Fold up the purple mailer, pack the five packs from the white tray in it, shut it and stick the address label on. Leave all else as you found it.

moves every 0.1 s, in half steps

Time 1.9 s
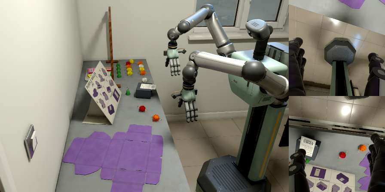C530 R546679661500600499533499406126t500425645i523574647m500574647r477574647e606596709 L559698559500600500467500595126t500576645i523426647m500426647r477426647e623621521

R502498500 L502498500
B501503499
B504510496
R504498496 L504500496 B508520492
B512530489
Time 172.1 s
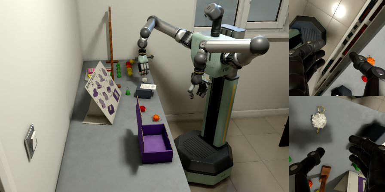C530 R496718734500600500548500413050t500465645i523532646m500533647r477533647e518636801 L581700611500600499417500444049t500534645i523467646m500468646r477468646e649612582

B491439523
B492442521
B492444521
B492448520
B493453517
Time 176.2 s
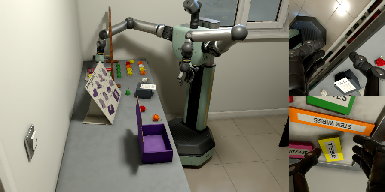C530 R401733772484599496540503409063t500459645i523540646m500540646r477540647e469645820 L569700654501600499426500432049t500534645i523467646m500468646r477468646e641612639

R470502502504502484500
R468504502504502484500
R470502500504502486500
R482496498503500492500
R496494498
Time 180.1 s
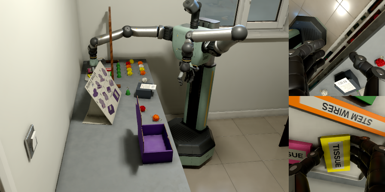C530 R394743774500600500551500414050t500465645i523533646m500533646r477533646e466655792 L570700654501600499426500432049t500534645i523467646m500468646r477468646e641612639

R504486500
R504474500
R504464500
R506458501
R504462500
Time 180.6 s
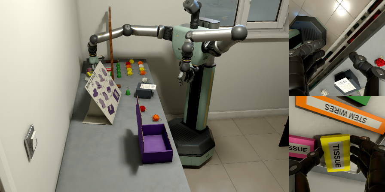C530 R394737774500600500551500414050t500465645i523532646m500533646r477533646e466651793 L569700654501600499426500432049t500534645i523467646m500468646r477468646e641612639

R504472500
R504484500
hold
R506496501
hold
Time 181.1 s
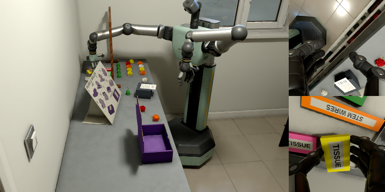C530 R394733774500600500551500414050t500465645i523532646m500533646r477533646e466649792 L569700654501600499426500432049t500534645i523467646m500468646r477468646e641612639

hold
hold
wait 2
R506498501
hold
hold
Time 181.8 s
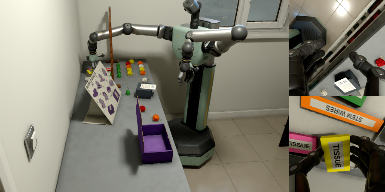C530 R394733774500600500551500414050t500465645i523532646m500533646r477533646e466649793 L570700654501600499426500432049t500534645i523467646m500468646r477468646e641612639

hold
R522500503501500506500
R538498500503498512500
R542490499500498518500
R545488493500498520500
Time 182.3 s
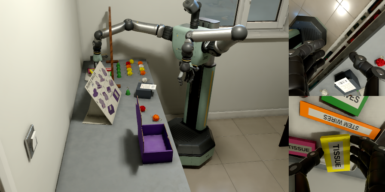C530 R401733774490600501551506414050t500465645i523532646m500533646r477533646e467645811 L570700655501600499426500432049t500534645i523467646m500468646r477468646e641612639

R558486489501496522500
R568482486502494520500
R570474486500496514500
R566468486499496508500
R564470485500494502500
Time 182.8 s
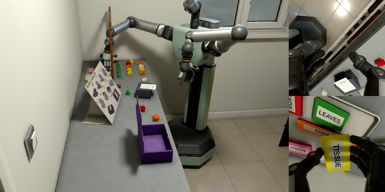C530 R418727770476597501553514417050t500465645i523532646m500533646r477533646e472644830 L570700654501600499426500432049t500534645i523467646m500468646r477468646e641612639

R564472485502494498500
R566472486501494494500
R566474486501494490500e504484502
R568474486501494490500e504470496
R568478484501494490500e505470495
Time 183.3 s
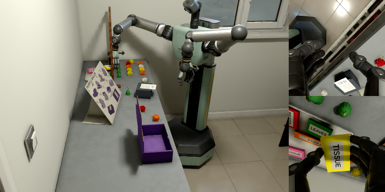C530 R435720767482598501559511420050t500465645i523532646m500533646r477533646e474641833 L569700654501600499426500432049t500534645i523467646m500468646r477468646e641612639

R569484482499492488500e505472495
R569490482499490488500e501480488
R569492480501490488500e498486486
R571496476501488488500e498484484
R578496471499486488500e501472478
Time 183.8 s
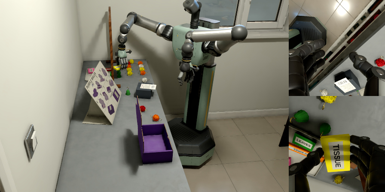C530 R452719762491600500566506425050t500465645i523532646m500533646r477533646e475635831 L569700654501600499426500432049t500534645i523467646m500468646r477468646e641612639

R587496464501482490500e497472471
R596498457501478492500e493476457
R605500448501474492500e490474444
R609500442501470494500e492468431
R610498438500464498500
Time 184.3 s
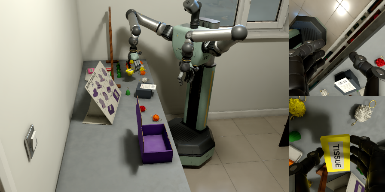C530 R481719748497600501583503444050t500465645i523532646m500533647r477533646e474627819 L570700654501600499426500432049t500534645i523467646m500468646r477468646e640612639

R608498436500462498500
R609498432500460498500
R609498428500458498500
R607496426498456496500e520474382
R607494426498456496500e530474383
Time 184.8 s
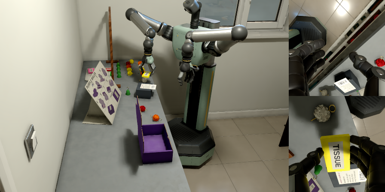C530 R510719729498600501598502480050t500465645i523532646m500533647r477533646e475619790 L570700654501600499426500432049t500534645i523467646m500468646r477468646e640612639

R605494426498458496500e536480383
R606492424496458496500e541486390
R586492438496466496500
R546496469498482498500
hold
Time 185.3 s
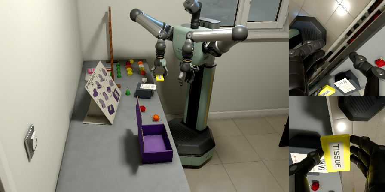C530 R530718714500600501600500508050t500465645i523532646m500533647r477533646e485615765 L570700654500600500426500432049t500534645i523467646m500468646r477468646e641612639

hold
hold
hold
hold
R498500500
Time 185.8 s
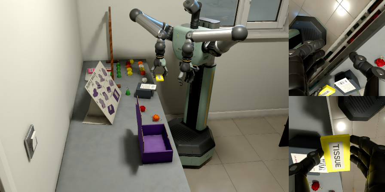C530 R530718714500600500600500508050t500465645i523532646m500533647r477533646e484616766 L570700654500600499426500432049t500534645i523467646m500468646r477468646e641612639

R496500502
hold
hold
R500498502
hold
B502502503
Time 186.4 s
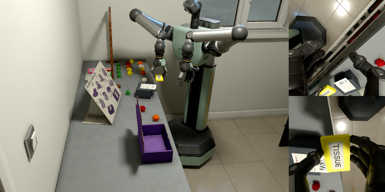C530 R529718714500600500600500508050t500465645i523532646m500533647r477533646e484616766 L570700654500600499427500432049t500534645i523467646m500468646r477468646e641612639

B509507511
B518513523
B526520534
B533526544
B540531552
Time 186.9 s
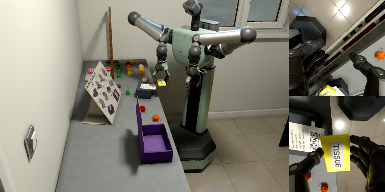C530 R532718694501600500599499517050t500465645i523532646m500533647r477533646e483616741 L578700638501600499433500425049t500534645i523467646m500468646r477468646e650612630

B545536560
B547539564
B550542569
B551543570
B551542569
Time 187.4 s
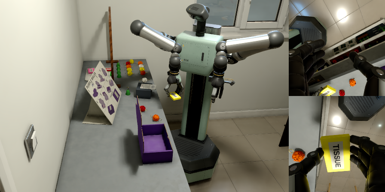C530 R553718639500600500590500543050t500465645i523532646m500533647r477533646e491616678 L613700598501600500456500410049t500534645i523467646m500468646r477468646e681612612

B550541567
B547538563
B541534556
B535529548
B529523539
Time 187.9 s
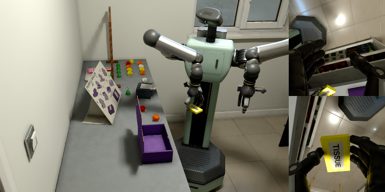C530 R579718602500600501579500561050t500465645i523532646m500533647r477533646e511616624 L646700574500600500476500403049t500534645i523467646m500468646r477468646e711612602

B522517530
B514510518
hold
hold
hold
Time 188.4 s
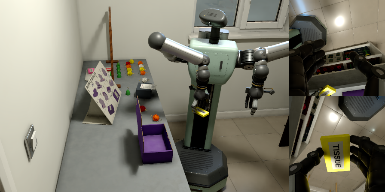C530 R585718595500600500576500565050t500465645i523532646m500533647r477533646e518616610 L653700571501600500480500402049t500534645i523467646m500468646r477468646e719612600

hold
hold
hold
hold
hold
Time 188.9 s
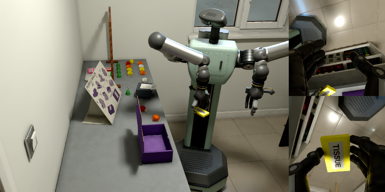C530 R585718595500600500576500565050t500465645i523532646m500533647r477533646e518616610 L654700570501600500480500402049t500534645i523467646m500468646r477468646e719612600

R491498497500502500500
R457498461500516500500
R422498422500530500500
R402496406500534500500e451514523
R399496406500532500500e464510518
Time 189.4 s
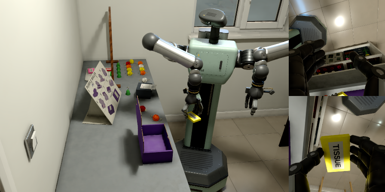C530 R569717578500600501588499548050t500465645i523532646m500533647r477533646e510618614 L653700570501600500480500402049t500534645i523467646m500468646r477468646e719612600

R403496407499530501500e476510511
R406496407499528501500e483514503
R404496406499524501500e497514494
R403496405499522501500e507514487
R404498406499520501500e518516478
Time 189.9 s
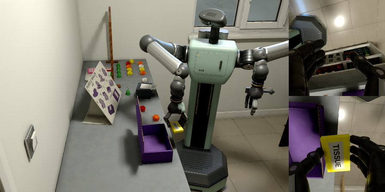C530 R543716552501600501597499526050t500465645i523532646m500533647r477533646e507621614 L653700570501600500481500402049t500534645i523467646m500468646r477468646e719612600

R406498407499518501500e529518469
R407498412499516501500e538524462
R415506421499514501500e544532459
R429530448499510501500e531540463
R444554472e509554473
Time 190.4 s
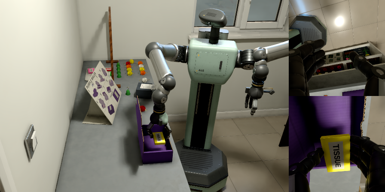C530 R520720532500600501599500514050t500465645i523532646m500533647r477533646e515629606 L653700570501600500480500402049t500534645i523467646m500468646r477468646e719612600

R469568493e492560482
R489574500e494554486
R497574503e498550487
R502572504e497556489
R500554503e497548492
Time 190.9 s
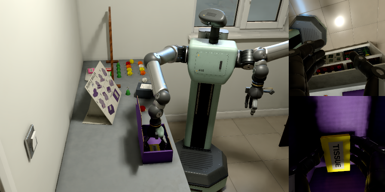C530 R518740531500600500599500514050t500465645i523532646m500533647r477533646e513643602 L653700570501600500480500402049t500534645i523467646m500468646r477468646e720612600

R500534503
R500514503
R503502503
hold
R500498503500502500500
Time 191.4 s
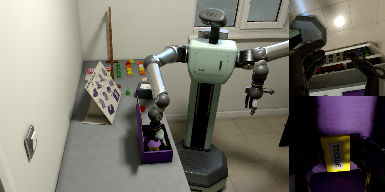C530 R518743531500600500599500514050t500465645i523532646m500533647r477533646e512646602 L653700570501600500480500402049t500534645i523467646m500468646r477468646e720612600

hold
Rt500509499i500494499m500494499r500495500
Rt500503500i500498500m500498500r500498500
R500496503t500499500i500501500m500501500r500501500
R500494503
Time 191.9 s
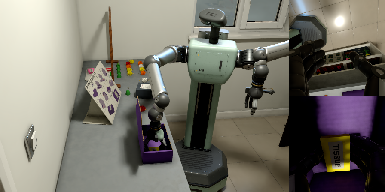C530 R518743531500600500599500513053t500463645i523533647m500534647r477534647e512646602 L653700570501600500480500402049t500534645i523467646m500468646r477468646e719612600

R500490503i500501500m500501500r500501500
R500476503t500499500i500501500m500501500r500501500
R500456503t500497500i500503500m500503500r500503500
R501420501t500493500i500507500m500507500r500507500
R507392504t500490500i500510500m500510500r500510500
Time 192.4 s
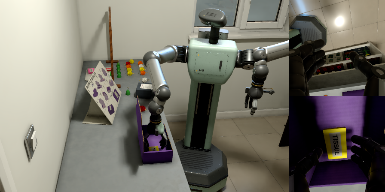C530 R518730530500600500599500513061t500459645i523538647m500538647r477538647e512641603 L653700570501600500480500402049t500534645i523467646m500468646r477468646e719612600

R535394516500498500500t500492500i500509500m500509500
R565418533
R578456551500496500500i500503500e492454523
R585486565500496500500e487460526
R595500580500496500500r500501500e484476520
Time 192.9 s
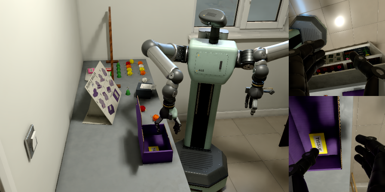C530 R536716543499600499599501516074t500453645i523545647m500545647r477545647e510627610 L653700570501600500480500402049t500534645i523467646m500468646r477468646e720612600

R607502591501494499500e486488515
R611502595501490499500e496492507
R610502591501488499500e511486500
R607504588500484497500e527476495
R595504580501484499500e529480492
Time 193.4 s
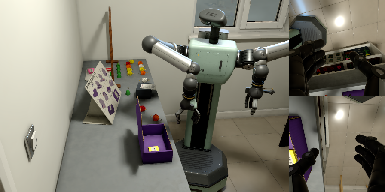C530 R565718567500600499596501526074t500453645i523545647m500545647r477545647e510621612 L653700570501600500480500402049t500534645i523467646m500468646r477468646e719612600

R556500549501490499500
R521500519
hold
R497500500
hold
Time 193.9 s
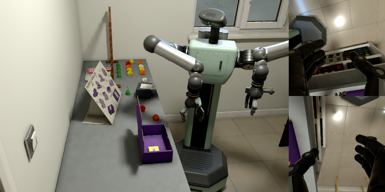C530 R570718571500600500596500529074t500453645i523545647m500545647r477545647e512621611 L653700570501600500480500402049t500534645i523467646m500468646r477468646e719612600

hold
B498499499
B493496496
B485491491
B477487487
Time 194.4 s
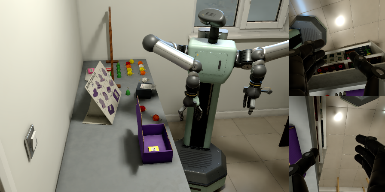C530 R567718576500600501596500527074t500453645i523545647m500545647r477545647e510621616 L650700574500600500479500402049t500534645i523467646m500468646r477468646e717612602

B469483482
B462479478
B456475474
B451473471
B447471469
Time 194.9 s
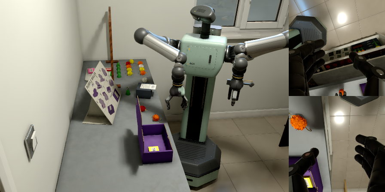C530 R549718607500600500598500518074t500453645i523545647m500545647r477545647e497620649 L632700597501600500470500405049t500534645i523467646m500468646r477468646e703612617

B444469467
B441468466
B438467464
B439467464
B441467465
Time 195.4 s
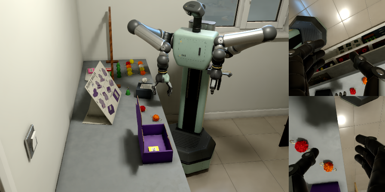C530 R530718653500600500600500505074t500453645i523545647m500545647r477545647e484621700 L611700632501600499457500410049t500534645i523467646m500468646r477468646e684612642

L500500500 B443469467
B444470467
B448472469
B454474473
B460478477
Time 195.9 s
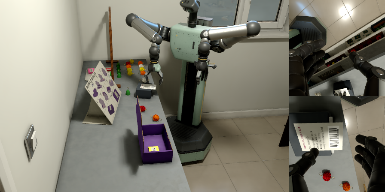C530 R519718690500600500600500495074t500453645i523545647m500545647r477545647e478621747 L597700661501600499448500415049t500534645i523467646m500468646r477468646e669612665

B467482481
B474485484
B482489489
B490494494
hold
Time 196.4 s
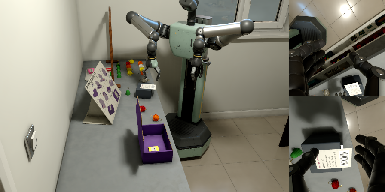C530 R515718709500600500599500489074t500453645i523545647m500545647r477545647e477621767 L591700676501600499444500417049t500534645i523467646m500468646r477468646e664612676

hold
hold
hold
hold
hold
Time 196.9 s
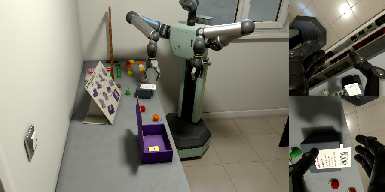C530 R515718708500600500599500489074t500453645i523545647m500545647r477545647e477621768 L591700675501600499444500417049t500534645i523467646m500468646r477468646e664612676

hold
hold
hold
hold
R452500538499516502500t500497500i500503500m500503500r500503500
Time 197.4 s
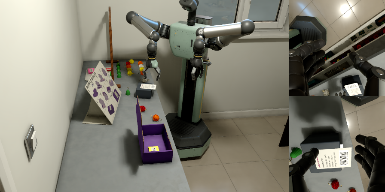C530 R514718709500600500599500488074t500453645i523545647m500545647r477545647e477621768 L592700675501600500444500417049t500534645i523467646m500468646r477468646e664612676

R402502571499532502500t500494500i500506500m500506500r500506500
R382502585499536502500t500491500i500509500m500509500r500509500e443512605
R383502588501538503500t500492500e453512606
R391500584501538503500e460518605
R394500583501538503500e467522605
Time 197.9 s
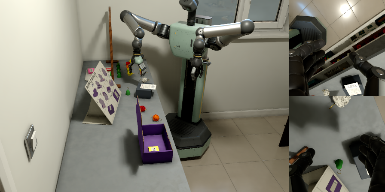C530 R487719729499600500591501458091t500445645i523554647m500554647r477554647e464624795 L591700675501600500444500417049t500534645i523467646m500468646r477468646e664612677

R394500583499538504500e475524604
R398500582499536504500e484528596
R406498577501534504500e491526584
R414498569500530506500
R427500556499524508500
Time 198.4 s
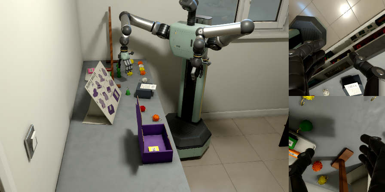C530 R460719749496600499572502431093t500444645i523554647m500554647r477554647e459632822 L591700675501600500444500417049t500534645i523467646m500468646r477468646e664612677

R431502550501522509500
R436502543501520509500
R442504538500516511500
R442506537500514511500e503508522
R440510536500514511500
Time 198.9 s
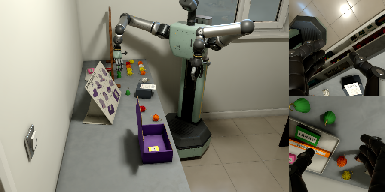C530 R442720761488599500559507420093t500444645i523554647m500554647r477554647e460638832 L591700675501600500444500417049t500534645i523467646m500468646r477468646e664612676

R439512533498514510500
R442516532499514508500
R442522532497514508500
R446526532497510508500
R446530532497510508500
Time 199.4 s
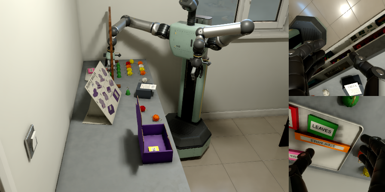C530 R424727770481598500548509413093t500444645i523554647m500554647r477554647e460644838 L591700675501600499444500417049t500534645i523467646m500468646r477468646e664612676

R446530532497510508500
R445526534494510506500
R444520537494510506500
R443514539492510505500e505530523
R443510539490510503500
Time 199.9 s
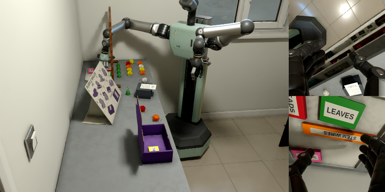C530 R408733779477597496539505408093t500444645i523554647m500554647r477554647e461650843 L591700675501600499444500417049t500534645i523467646m500468646r477468646e664612676

R441506540492510497500
R442502538496510494500
R442502538497508490500
R444500537498508487500
R452498532500508487500
